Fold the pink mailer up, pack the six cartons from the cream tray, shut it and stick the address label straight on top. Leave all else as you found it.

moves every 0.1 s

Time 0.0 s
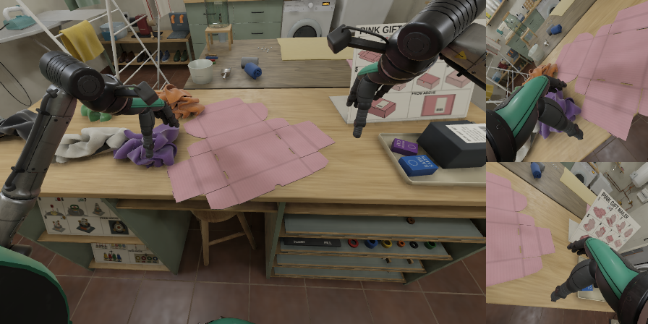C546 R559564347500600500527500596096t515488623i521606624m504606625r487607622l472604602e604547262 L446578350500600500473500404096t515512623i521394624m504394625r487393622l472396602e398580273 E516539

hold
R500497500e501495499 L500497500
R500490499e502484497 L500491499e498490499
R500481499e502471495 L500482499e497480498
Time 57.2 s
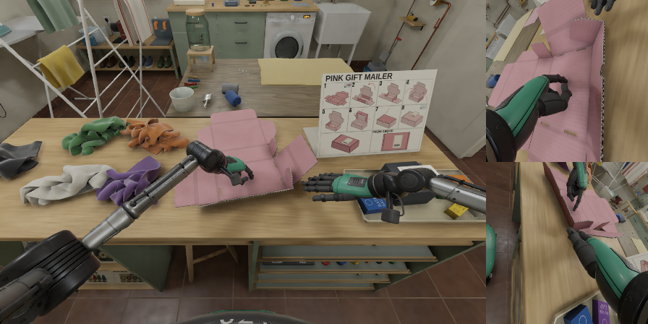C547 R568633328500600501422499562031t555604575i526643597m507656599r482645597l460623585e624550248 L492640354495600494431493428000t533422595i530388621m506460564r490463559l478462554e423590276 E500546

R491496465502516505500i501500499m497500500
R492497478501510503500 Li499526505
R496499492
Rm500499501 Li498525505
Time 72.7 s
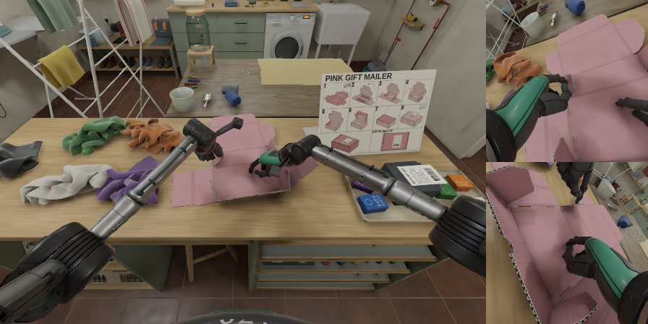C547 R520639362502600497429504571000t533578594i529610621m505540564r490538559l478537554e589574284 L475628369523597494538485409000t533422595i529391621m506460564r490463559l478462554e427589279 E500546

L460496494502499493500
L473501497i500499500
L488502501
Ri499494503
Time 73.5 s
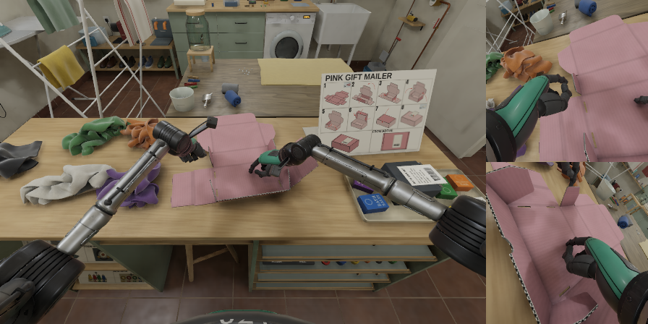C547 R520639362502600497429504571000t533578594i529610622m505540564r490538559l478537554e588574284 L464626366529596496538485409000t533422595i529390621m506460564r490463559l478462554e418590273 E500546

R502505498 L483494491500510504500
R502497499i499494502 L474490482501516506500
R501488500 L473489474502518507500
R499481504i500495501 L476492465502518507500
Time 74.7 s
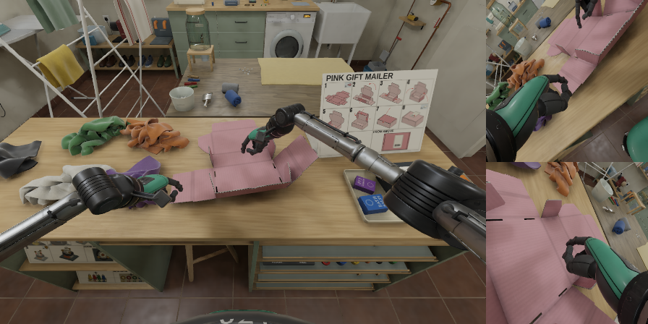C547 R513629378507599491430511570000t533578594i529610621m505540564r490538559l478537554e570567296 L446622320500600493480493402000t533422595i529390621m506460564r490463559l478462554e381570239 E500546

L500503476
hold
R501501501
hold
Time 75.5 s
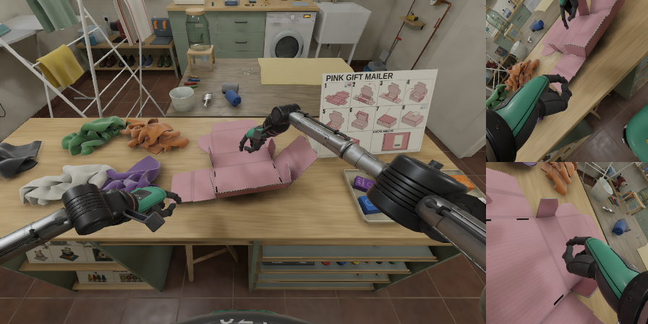C547 R512630382507599492430511570000t533578594i529610622m505540564r490538559l478537554e565566297 L446623314498600493475493404000t533422595i529390621m506460564r490463559l478462554e378565237 E500546

Lt509496500i499491496m500504512r500500503l500500501
Lt517488495i499480489m499484548r499499531l500502513
Lt520481488i498476485m499431560r496462560l494484543
Lt516480481i498478482m499386523r493405543l483440545
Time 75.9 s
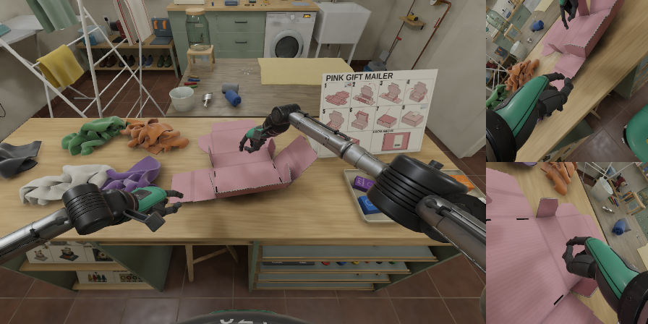C547 R512630382507599492430511570000t533578594i529610622m505540564r490538559l478537554e565566297 L446623314498600493475493404000t550412591i528371611m505445613r490461593l478464572e378565237 E500546

Lt507485482m500404490r493395506l481417517
Lt500492489r496431480l486432489
Lt497496495i500496496m500488489r499477483l497472486
Lt498498500m500496496r500494494l501492493
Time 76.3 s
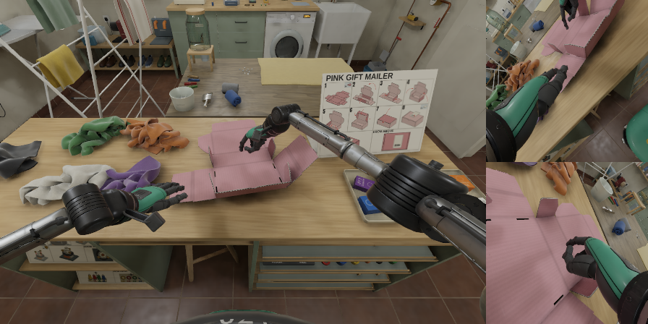C547 R512630382507599492430511570000t533578594i529610622m505540564r490538559l478537554e565566297 L446623314498600493475493404028t556397574i527358598m505349604r483358601l459381589e378565237 E500546

R500503500 L503505493502500499500t499499500l501496496
R500509500 L510517479505500495500t500500501i500499498
R500515499 L514530470508501492500
R500517499 L513541473510502491500m500499500
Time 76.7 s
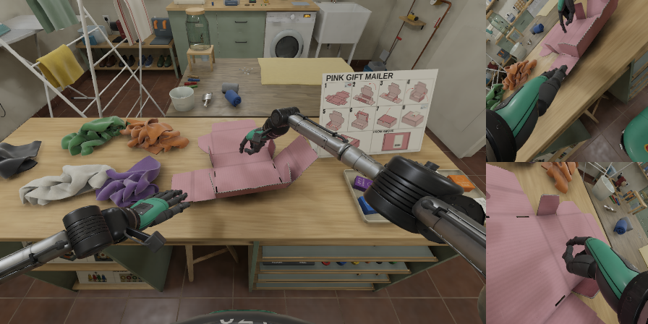C547 R512634382507599492430511570000t533578594i529610622m505540564r490538559l478537554e564567297 L449629308504600499474500403029t556396574i527357598m505347602r483355598l460377586e377563231 E500546

R500517499 L510547485511502491500i500499498
R500517500 L508551497511502491500
R500514500 L508543507509502492500
L507525517
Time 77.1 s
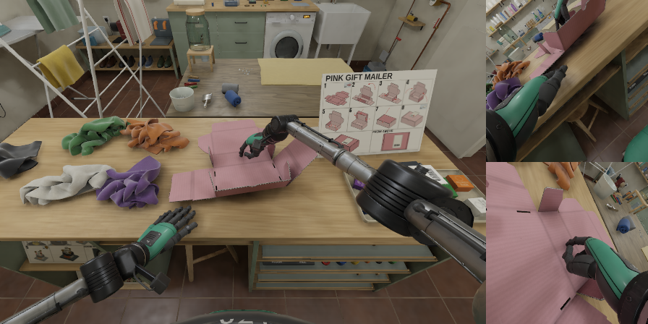C547 R511638383506600494430509570000t533578594i529609622m505540564r490538559l478537554e561569297 L453648306516598513472517406028t556396575i526359600m505346602r483355598l460377585e384573221 E500546

R501511499 L506509527
L505502531
R500503499498500497500 L504502525
R501490497 L501500515
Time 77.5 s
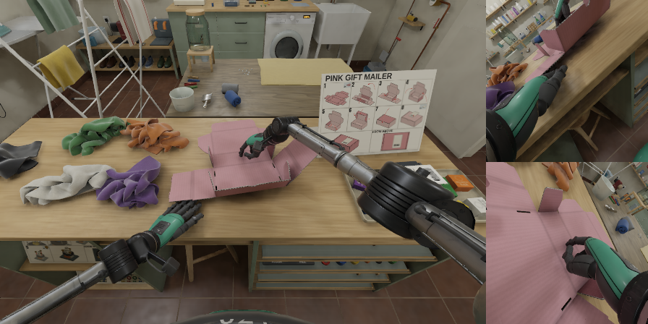C547 R511638382505600494429507570000t533578594i529610622m505540564r490538559l478537554e562570296 L456650316517598514472518406028t556396575i526359600m505346602r483355598l460377585e387579227 E500546

R502477489e523493500 L500500505m500503503
R504469475
R507473459 Lm499502502r499500500
R509482450 Lm499500499
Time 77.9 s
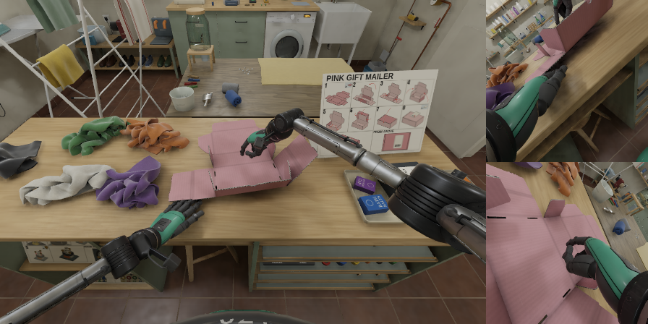C547 R513629373507600494430510571000t533578594i529610622m505540564r490538559l478537554e576569293 L456650317517598514472519406028t556396575i526359600m505347603r483355598l460377585e387580227 E500546

R507493449 Lm499499498
R504507451 L500500500500500500500
R501519460
R499528476
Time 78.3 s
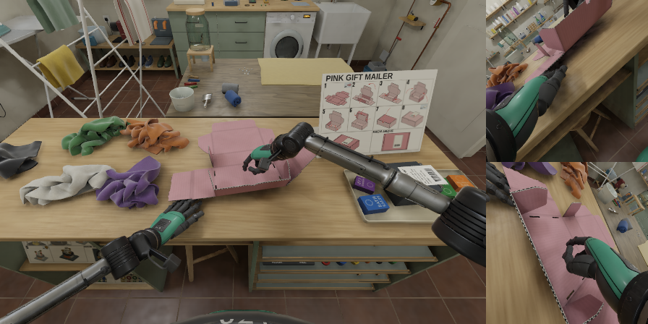C547 R515630355508599494430510571000t533578594i529610622m505540564r490538559l478537554e590572284 L456650317517598514472519406028t556396575i526359600m504346601r482355597l460377585e387580227 E500546

R499531491 Lm501500501
R499531498 L500500501
R500527499
R501519498
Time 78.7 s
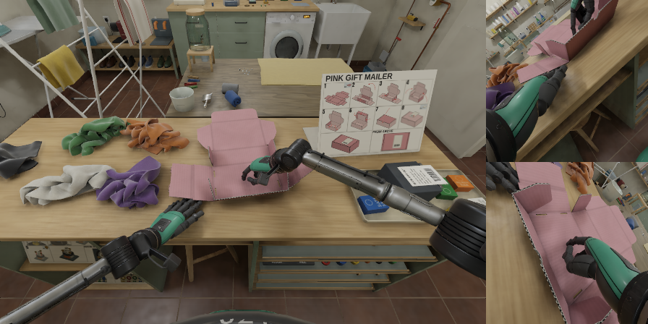C547 R514639354505600495430507571000t533578595i528610621m505540564r490538559l478537554e589576282 L456650317517598514472519406028t556396575i526359600m503347603r482355597l460377585e387580228 E500546

Lm501501500
Lm502501500
Ri501497501 Lm502500499
Ri501495502 Lm503499498
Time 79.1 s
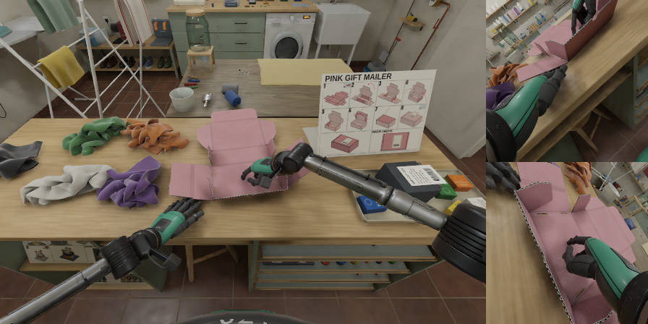C547 R514640354503600497430504571000t533578595i529614619m505540564r490538559l478537554e589576281 L456650317517597514472519406028t556396575i526359600m503348603r482355597l460377585e387580228 E500546

Lm503499499
Ri500493503 Lm502500500
Ri500492503 L499500502
L493497508499504502500m502499500
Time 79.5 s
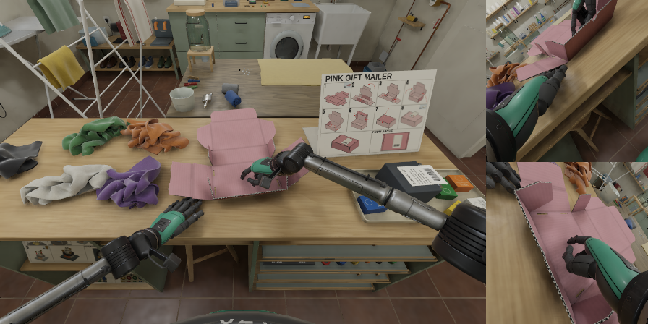C547 R514640354503600497430504571000t533578595i529616619m505540564r490538559l478537554e589576281 L455650317517597514472519406028t556396575i526359600m504348603r482355597l460377585e387580228 E500546

Ri500491503 L485494515499509503500
L482489520498514504500m502498498
Ri500490504 L484486520498517504500i500498497
R501513497i500490504 L487484519498518505500i500497496m500496494
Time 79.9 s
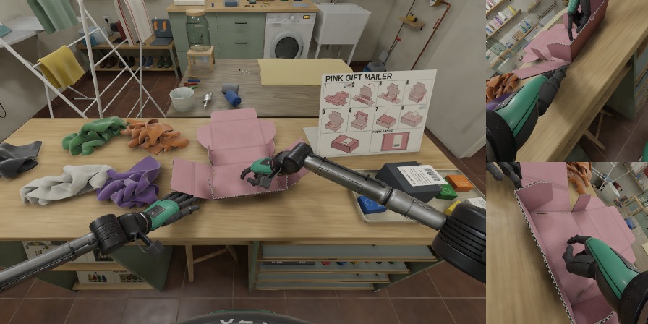C547 R514640354503600497430504571000t533578595i529615618m505540564r490538559l478537554e589576281 L449646323513599509453514413028t556396575i526359601m507347603r482355597l460377585e380570239 E500546

Ri500489505 L489483518497518505500i500497497m499497497
Ri500489505 L492482518497518506500m498498497
R501513497i500488505 L495482518497518506500i501497496m498500500
Ri500485505 L499482516497517507500i501497495m499502502
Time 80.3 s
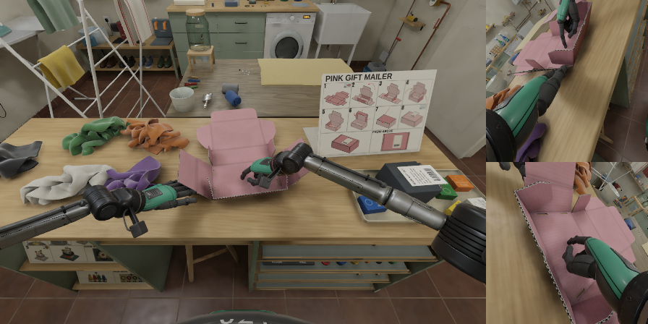C547 R514640354503600497430504571000t533578595i529615619m505540564r490538559l478537554e589576281 L446639329506600503433506426027t556396575i526360601m505347603r482355597l460377585e378561250 E500546

R501513496i500484506 L503482516497517507500m500501500
R501514496i500483506 L509482516497517507500m500501500
R501514495i500483506e494498506 L514482517496517507500i502495494m500501500
L519485516496515507500i502495494m500497495
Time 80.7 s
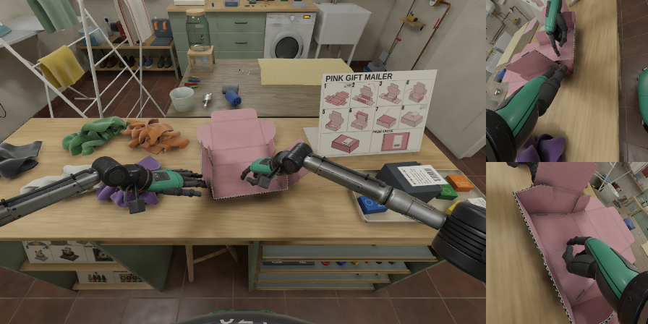C547 R513639354502600497430504571000t533578595i528613621m505540564r490538559l478537554e589576281 L449632335496600497418495444026t556396575i526359598m505352609r482355597l460377585e381562259 E500546

Ri501483505 L521490514496512506500
Ri501482505 L507499499498502502500
L487506482501491498500i502496495
Ri501482505 L475511467503483497500i502496495m500496494
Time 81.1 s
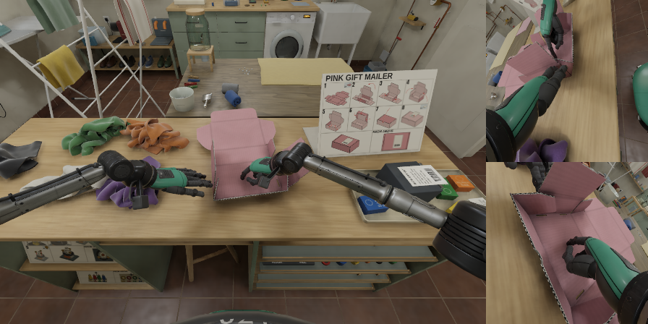C547 R513639354502600497430503571000t533578595i529612621m505540564r490538559l478537554e589575281 L449632332494600496419493442029t556396575i527354593m504350606r482355597l460377585e382563260 E500546

Ri501483505 L476509462504481496500
L486506460504481496500
L495503460503481496500i500502503m500501500
Ri502482505 L507500461503481496500i499503505m500497496
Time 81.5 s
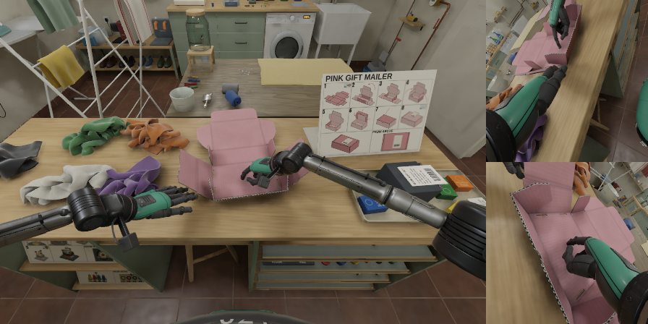C547 R513639354502600497430504572000t533578595i528612621m505540564r490538559l478537554e589575282 L444634316499600501437500423028t556396575i528354593m504351608r482355597l460377585e374552246 E500546

L515497464503482496500i499503505
Ri501480505 L514497476502487496500i499502503
Ri501481505 L507498491
L501500500
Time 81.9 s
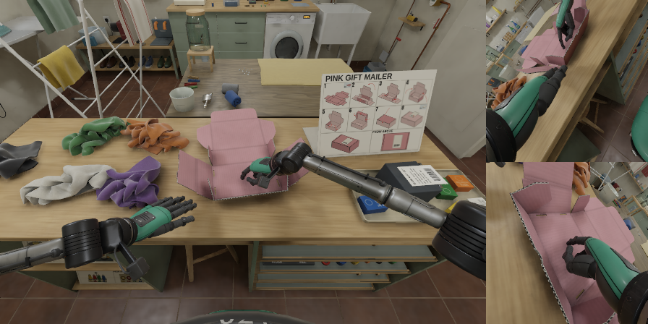C547 R513639354502600497430504572000t533578595i529612621m505540564r490538559l478537554e589575282 L449633308503600505449505414028t556396575i527356597m504350606r482355597l460377585e372549241 E500546

Ri501480505 Lm500501500
Ri501479505 Lm500497496
hold
Ri501479505
Ri501478505 L499499500
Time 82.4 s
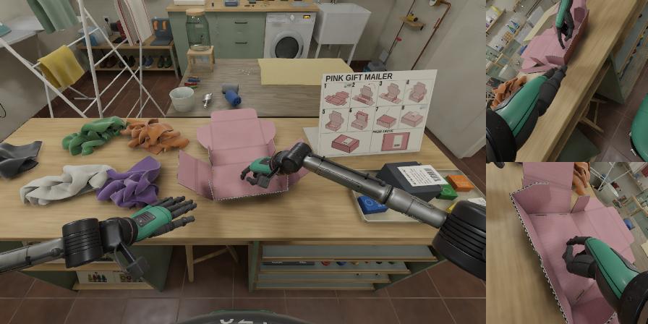C547 R513639354502600497430504572000t533578595i529611621m505540564r490538559l478537554e589575282 L449633308503600504449505414028t556396575i527356597m504350606r482355597l460377585e373549241 E500546

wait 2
Ri501478505
hold
Ri501477505
L505501498
L518502489498501501500
